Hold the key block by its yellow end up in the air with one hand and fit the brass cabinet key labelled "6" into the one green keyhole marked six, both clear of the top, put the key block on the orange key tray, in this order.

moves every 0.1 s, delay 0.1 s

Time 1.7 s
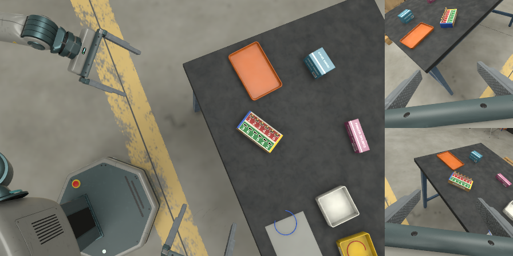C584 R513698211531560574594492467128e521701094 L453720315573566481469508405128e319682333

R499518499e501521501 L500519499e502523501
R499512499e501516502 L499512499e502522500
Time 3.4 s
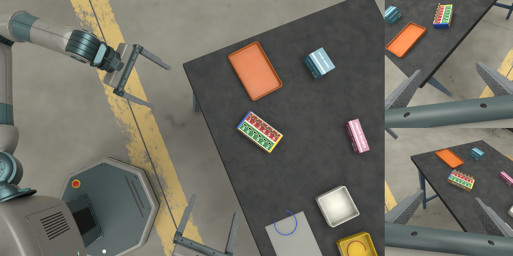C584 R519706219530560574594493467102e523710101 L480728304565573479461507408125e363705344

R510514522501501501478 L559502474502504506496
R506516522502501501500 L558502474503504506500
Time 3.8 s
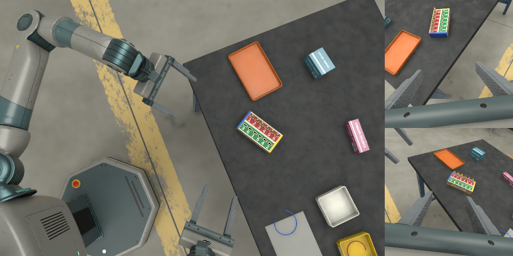C584 R523712226530560574594495466062e524715107 L500729296558578477456506410121e392708341

R497521520501501501481 L559501474502504506496
R497521520501501501500 L559502474502504506500
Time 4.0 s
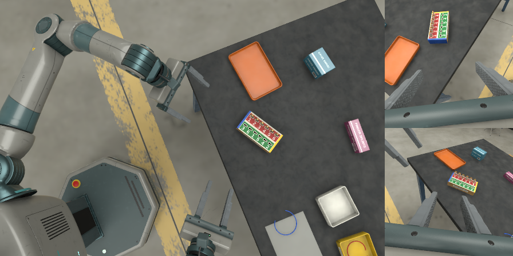C584 R522714229530559575594496466054e523717109 L508730293555580477454506411121e398708340

R498521521501501501489 L558503475503504506500
R500520521502501501500 L558505475503504505500
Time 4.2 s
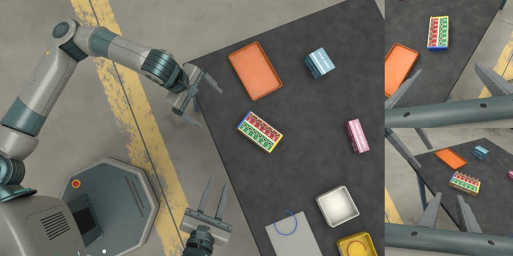C584 R522719234530559575594497465024e523721114 L520730288550583476451504413117e417706333

R502519522 L558507475503504505500
R504517522501501502500 L557511476503504505500
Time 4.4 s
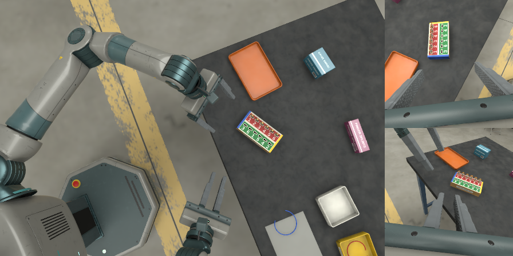C584 R522723237530559575593498464023e523724116 L530731284546585476448504414117e428705326

R505516523501501502500 L557515476503504505500
R505515521 L556518477502504505500
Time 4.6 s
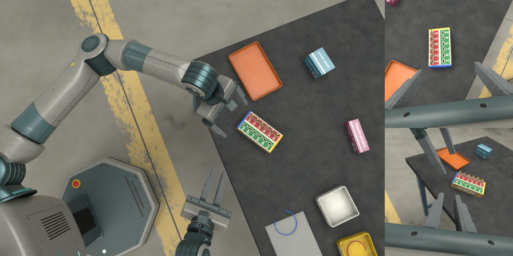C584 R523725240530559575593499464023e523725118 L538733281543587476447503416117e433704323

R505514520501501501500 L555520477502504505500
R504511516e499508510 L553521479502503504500
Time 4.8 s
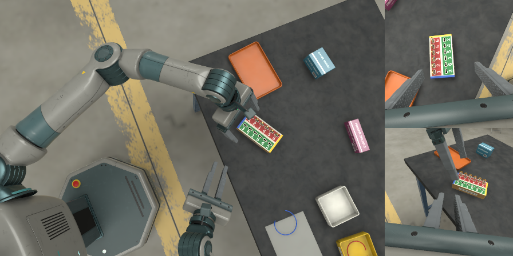C584 R524729245529559575593500463023e522729122 L550737276538589475444501417117e447702310

R503509514 L550520480503503504500
R503506510501500500500 L543517483503502503500
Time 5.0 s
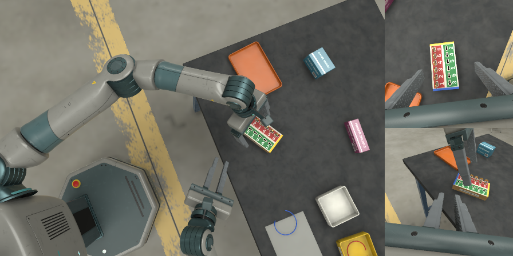C584 R525731248529559575593501463023e522729124 L559740272535590475442500419117e456700299

R502505508501500500500 L535513486502502503500
R500503505 L522508492
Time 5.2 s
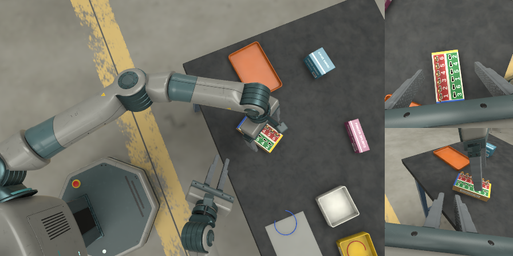C584 R526732250529559575593501463023e522730125 L567743269532592476440500420117e463697288

L511504497
L502501501501500499500
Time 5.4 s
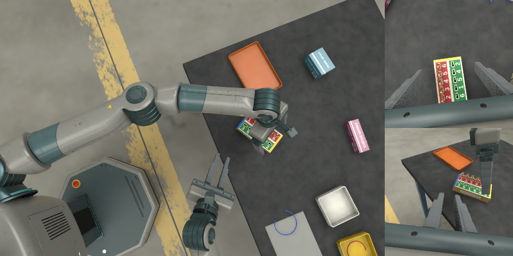C584 R526733250529558576593501463023e522731125 L570745267530592476439499420117e465696284

hold
hold
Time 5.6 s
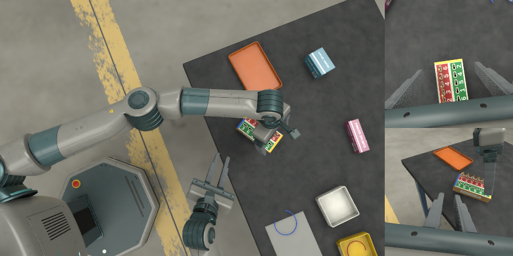C584 R526733251529558576593501463023e522731125 L571745267531592476440499420117e466695282

hold
hold
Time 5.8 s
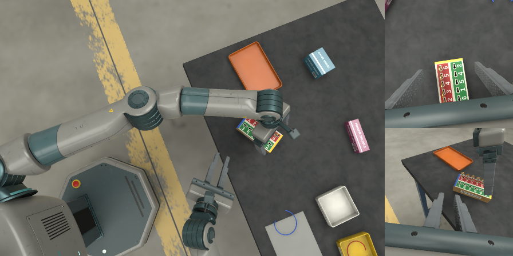C584 R526733251529558576593501463023e522731125 L571745268531592476439500420117e466696282

hold
R498498500 L497498500
L496498500
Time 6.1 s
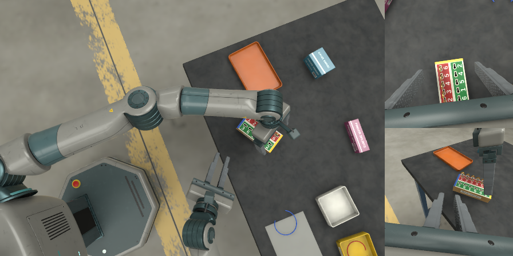C584 R526733251529558576593501463023e522731125 L571745268531592476439500420117e466696283

hold
hold
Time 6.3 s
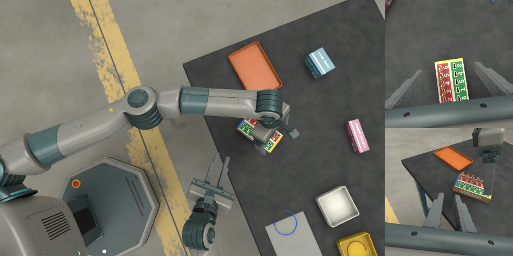C584 R526733251529558576593501463023e522731126 L571745268531592476439500420117e465696283

hold
L500505498501500500497
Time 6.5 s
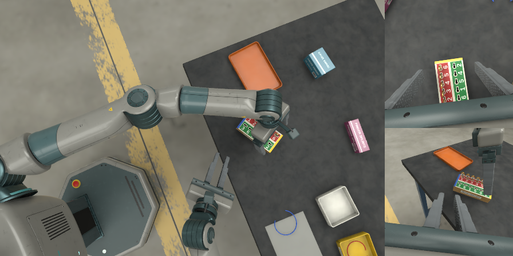C584 R526733251529558576593501463023e522731126 L571745268531592476439500420117e465696283

L501512496501500501500
L503521495502499502495
